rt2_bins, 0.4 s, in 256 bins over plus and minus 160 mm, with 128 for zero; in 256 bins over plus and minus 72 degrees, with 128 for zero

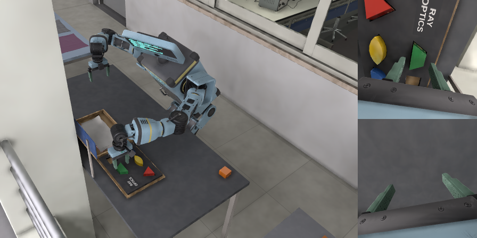R 410 -330 922, 0 1 -100, -100 0 0, 110. L 667 361 875, 0 -1 -100, 100 -4 0, 55. Base. Camera 1217 1393 2153, -51 -57 -64, -78 62 6

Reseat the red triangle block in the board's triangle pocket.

0 128 128 128 128 128 128 0 87 161 160 129 128 83 83 128 128 128
